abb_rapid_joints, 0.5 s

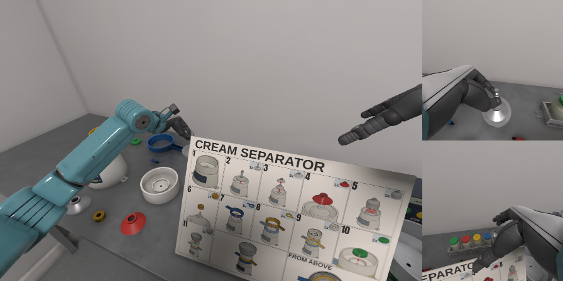R joints 103 52 -45 137 69 -115 124, 468 -212 340, 44 44 -78, 71 -71 0, 96, tips 15 -12 123, 21 106 124, 4 106 125. L joints 69 30 -40 89 45 -67 66, 686 136 150, 17 -60 -78, -97 -26 -1, 3, tips 15 -35 124, 15 -63 125, 6 -45 63. Torso joints 213. Base. Head 6 35. Camera 197 10 483, 81 9 -57, 11 -99 0
T_ROB_R: MoveAbsJ [103.2,52.4,-44.7,136.8,69.3,-115.2,124.4], vmax, fine, tool0;
T_ROB_R: g_MoveTo 96.0;
T_ROB_R: Set_thumb [15.0,-12.0,123.1];
T_ROB_R: Set_index [21.2,105.6,124.2];
T_ROB_R: Set_middle [4.0,106.3,125.3];
T_ROB_L: MoveAbsJ [68.8,29.9,-39.6,89.2,45.3,-67.2,65.8], vmax, fine, tool0;
T_ROB_L: g_MoveTo 3.3;
T_ROB_L: Set_thumb [15.2,-35.4,123.9];
T_ROB_L: Set_index [15.2,-62.5,125.2];
T_ROB_L: Set_middle [6.5,-44.8,62.8];
Set_torso [212.7];
Set_base [0.0,0.0,0.0];
Set_head [6.3,35.0];

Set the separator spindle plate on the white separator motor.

T_ROB_R: MoveAbsJ [103.3,52.3,-44.7,136.9,69.3,-115.3,124.4], vmax, fine, tool0;
T_ROB_L: MoveAbsJ [66.9,39.7,-34.8,103.2,36.5,-80.7,85.6], vmax, fine, tool0;
T_ROB_L: g_MoveTo 0.0;
T_ROB_L: Set_thumb [17.1,-49.6,119.3];
T_ROB_L: Set_index [17.3,-48.1,120.6];
T_ROB_L: Set_middle [6.4,-44.6,63.1];
Set_base [0.2,0.0,0.0];
Set_head [6.4,35.0];
